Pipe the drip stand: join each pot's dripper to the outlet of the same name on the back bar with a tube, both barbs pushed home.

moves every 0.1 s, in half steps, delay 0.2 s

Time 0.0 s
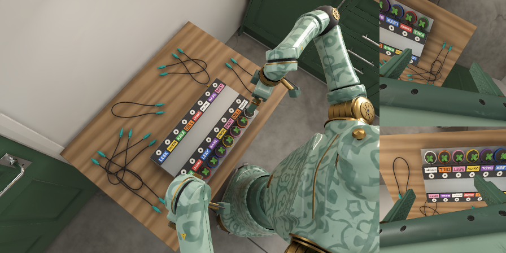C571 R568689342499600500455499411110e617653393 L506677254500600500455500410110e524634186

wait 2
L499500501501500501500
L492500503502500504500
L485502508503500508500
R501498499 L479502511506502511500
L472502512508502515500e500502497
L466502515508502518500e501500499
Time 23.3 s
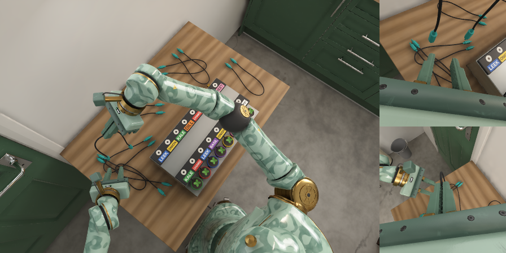C571 R449668300440571463448500585003e543668315 L446719283491571570599500512030e444694175

hold
hold
hold
hold
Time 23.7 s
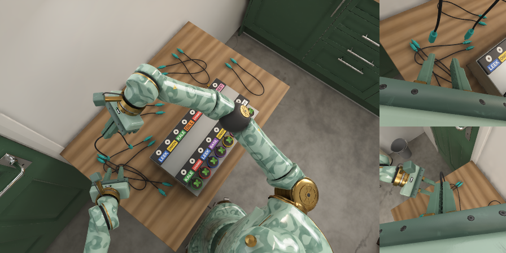C571 R449668300440571463448500585003e543668315 L446719283491571570599500512030e444694175

hold
hold
hold
hold
hold
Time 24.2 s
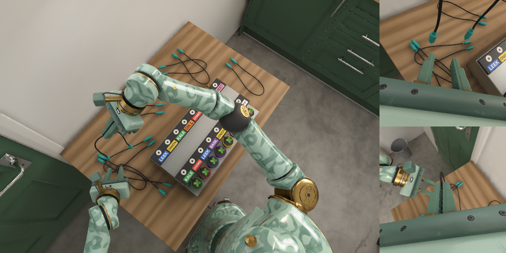C571 R449668300440571463448500585003e543668315 L446719283491571570599500512030e444694175

hold
hold
hold
hold
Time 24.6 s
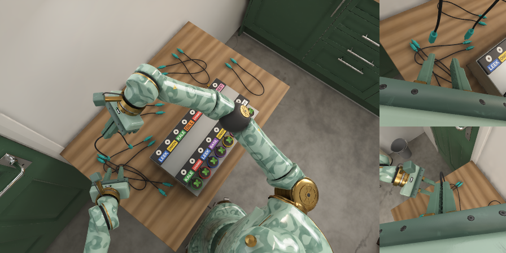C571 R449668300440571463448500585003e543668315 L446719283491571570599500512030e444694175

hold
hold
hold
hold
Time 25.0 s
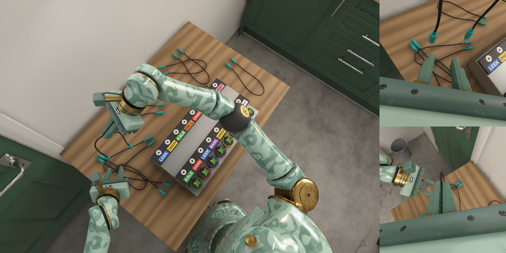C571 R449668300440571463448500585003e543668315 L446719283491571570599500512030e444694175

hold
hold
hold
hold
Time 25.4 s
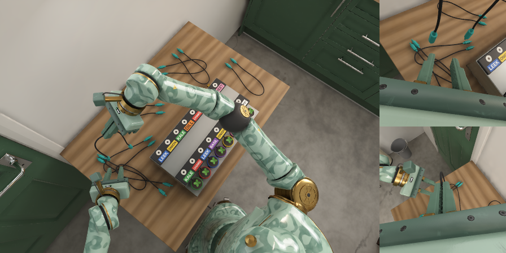C571 R449668300440571463448500585003e543668315 L446719283491571570599500512030e444694175

hold
hold
hold
hold
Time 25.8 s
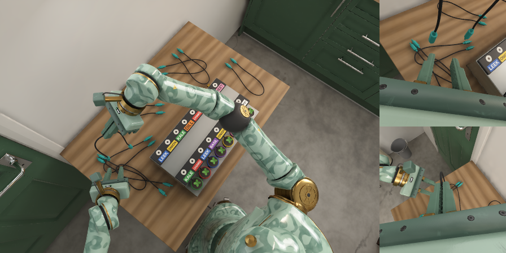C571 R449668300440571463448500585003e543668315 L446719283491571570599500512030e444694175

hold
hold
hold
L492500506499500499500
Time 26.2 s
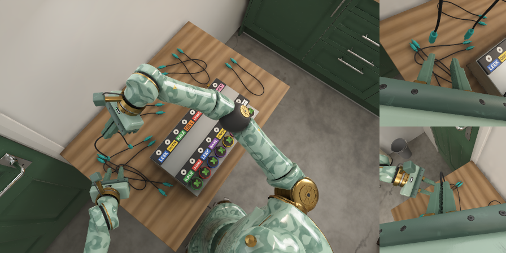C571 R449668300440571463448500585003e543668315 L446719283491571570599500512030e444694175

L479500513496500499500
L468500525494500500500
L464500532494500500500
L473500538
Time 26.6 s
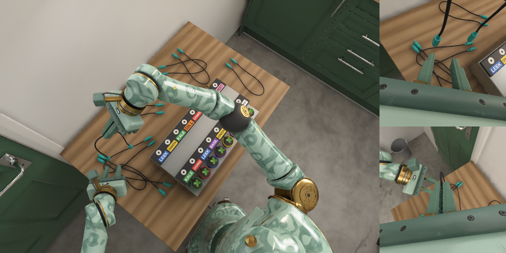C571 R449668300440571463448500585003e543668315 L442719286492572568599500512030e444694178

R501498499500498500500 L487500537
L497500530
L498498520
L499498510
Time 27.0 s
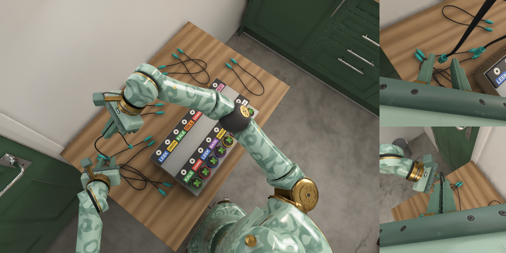C571 R449668300440571463447500585003e543667314 L438719293492574567599500512030e446693186

hold
L503498500500500500500
L501498499500500500470
L501498499
hold
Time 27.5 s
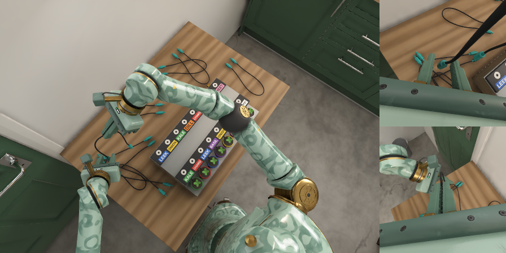C571 R449668300440571463447500585003e543667314 L438719295491573567599500512030e447693188

hold
hold
hold
hold
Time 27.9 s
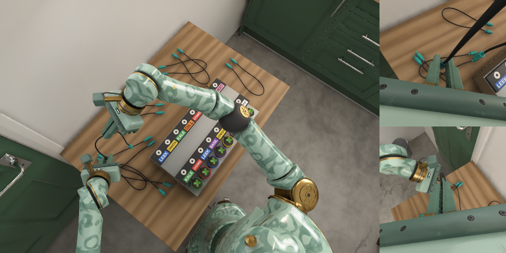C571 R449668300440571463447500585003e543667314 L437719295491573567599500512012e447693187

hold
R503500500 L501496499
R504506501e500514506 L503484500
R507514504 L503466500503500500500
R513528507 L504436501506500500500
R517542508 L507414501
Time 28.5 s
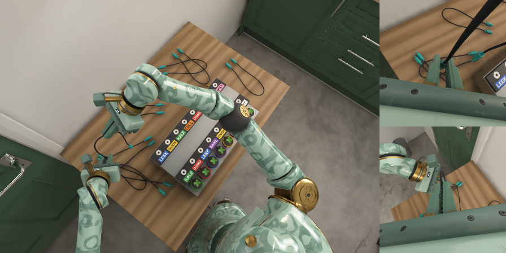C571 R449669300440571463447500585003e543670316 L438717295491573568599500512012e447691187

R517548508 L507394504503500500500
R517546508 L509390503
R513534507 L507388501
R510522504500500500527 L507390501501500501500
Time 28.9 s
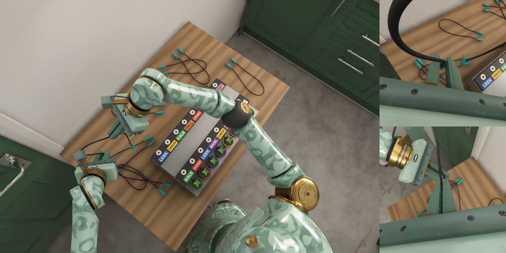C571 R452677302440571463447500585003e547678322 L439699295492571570599499513012e449681190

R506510500 L509390503
L509392503
L509396503
R503500500 L506404503500500500500
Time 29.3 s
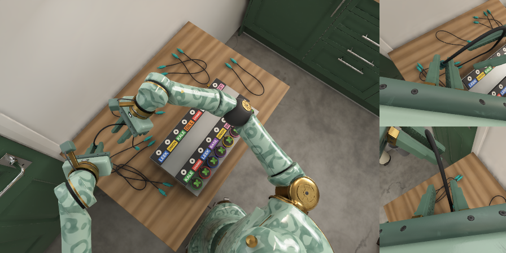C571 R453682303440571463447500585030e549680324 L440676296491571570599500513012e454667194

R509508505 L504428501
R516522509 L503452500
R522546515500498500500 L501478501
R525568518500494500500 L500492500
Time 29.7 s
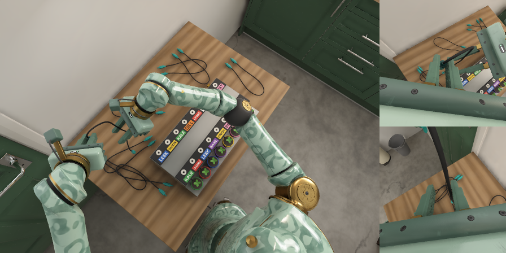C571 R454683303440571463447500585030e551682325 L441659296492571570599499513012e461657199

R519588518500486500500
R509600514500480500500
R502608510500476500500
R500612508500476500500
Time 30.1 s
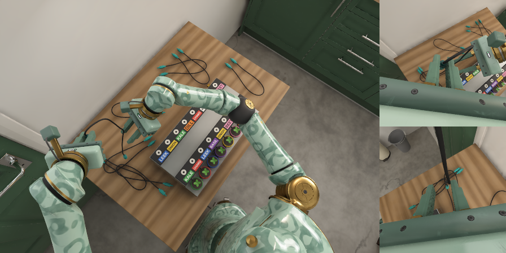C571 R458698307443571459442500581030e556693329 L441657296491571570599500513012e462657200

R499608507499478501500
R494604503497482500500
R491596495500488500500
R488584486500494500500
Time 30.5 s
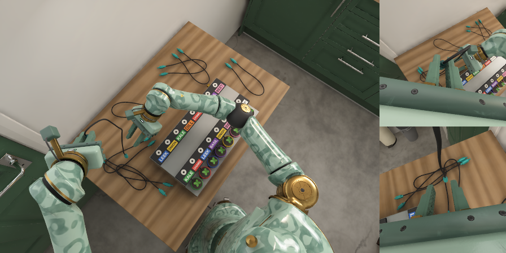C571 R458721309450570450429500571030e555704328 L441657296491571570599500513012e462657200

R488560486
R491536489
R497516494
hold
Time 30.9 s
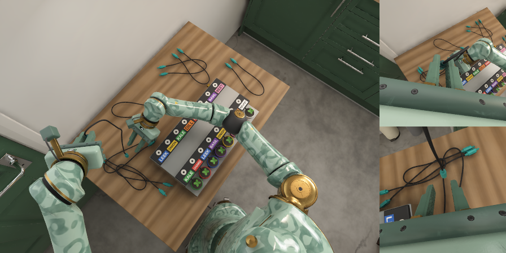C571 R455737307452570447426500568030e553710326 L441657296491571570599500513012e462657200

hold
hold
hold
hold
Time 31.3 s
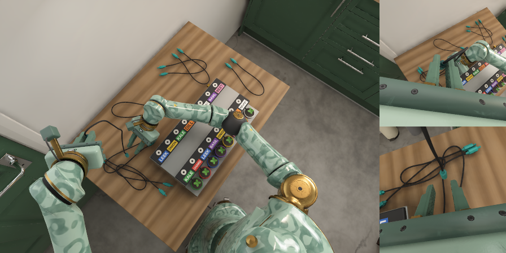C571 R455738306452570448427500568030e553711326 L441657296491571570599500513012e462657200

hold
hold
hold
hold
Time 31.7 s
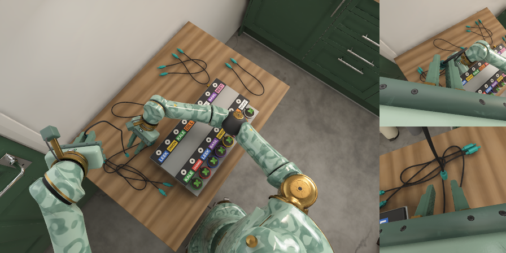C571 R455738306452570448427500568030e553711326 L441657296491571570599500513012e462657199

hold
hold
hold
hold
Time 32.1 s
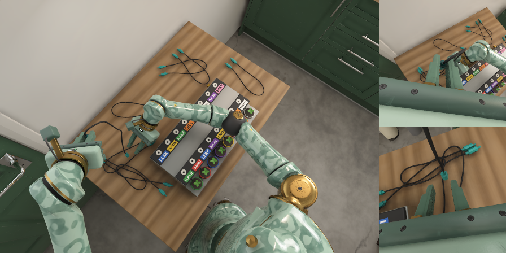C571 R455738306452570448427500568030e553711326 L441657296491571570599500513012e462657199

hold
hold
R493512496
R484522493499498501500
R475522482
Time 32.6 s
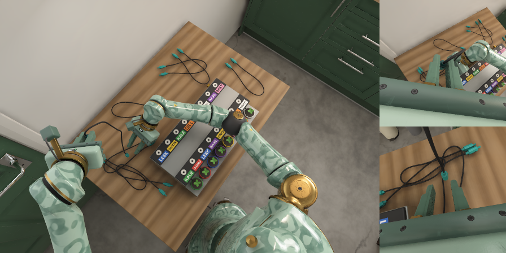C571 R455738306452570448427500568030e553711325 L441657296491571570599500513012e462657200

R472514474499500501500
R475506474
R481500479
R490498488
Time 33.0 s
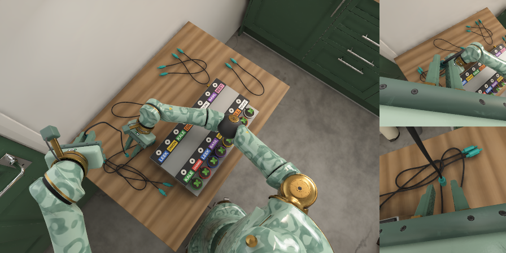C571 R450743303452569447426501567030e548712321 L441657296491571570599500513012e462657200

hold
hold
R503498500500500500470
hold
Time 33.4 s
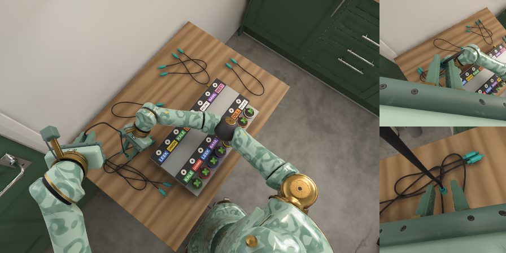C571 R448743301451569447426500568030e546712320 L441657296491571570599500513012e462657200

R500498500
hold
hold
R501498499
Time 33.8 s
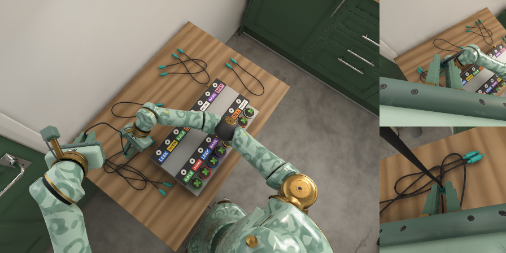C571 R448743301452569447426500568013e546712320 L441657296491571570599500513012e462657199

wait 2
R503498500 L503498497
R509488505e509506508 L505502483
R520474514e519500518 L509506464
R536454526500502500500 L514514433500502500500
R552434535 L521520410500504500500
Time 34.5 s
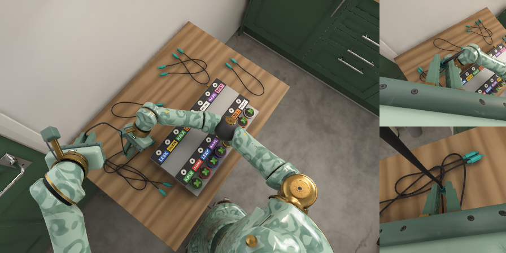C571 R449742302451569447426500568013e548713322 L441658294491571570599500513012e459658196

R561424541500502500500 L528528394
R564422543501502499500 L532534399499504499500
R569434549 L544544424
R575448552500502500500 L561554453
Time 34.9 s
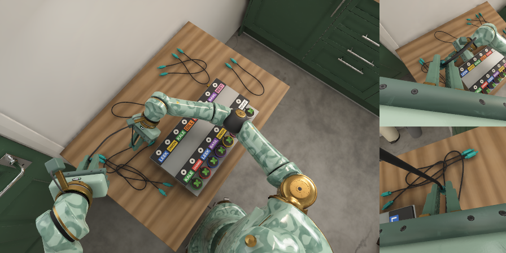C571 R459728309450569448428500569013e559707330 L445662276491570571599500512012e450664175

R582468558500502500500 L579566484497504500500
R588484564 L589574504
R591496567500502497500 L592576513500504500500
R594498567 L592576513
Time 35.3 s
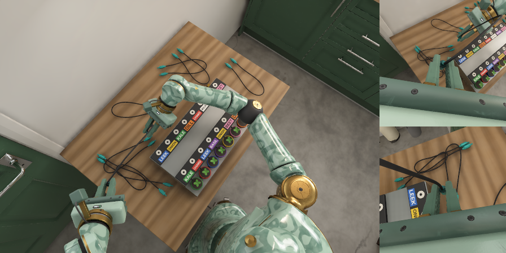C571 R475719320449570450429499570013e574703337 L458675268493571570600501510012e447670168

R592498565 L592574510
R592498565500502500500 L592574510499504499500
R592498565 L592574513
R592494565500502497500 L592576513
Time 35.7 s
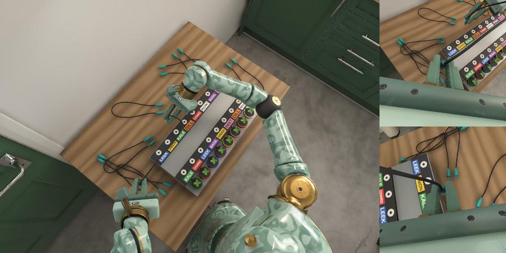C571 R494719334449570450430500571013e590702339 L477691270494570571600501508012e446675174

R591488564500502497500 L591574511500502500500
R587486560 L591576511500504500500
R566496543500502500500 L591574511
R540510524 L588572514
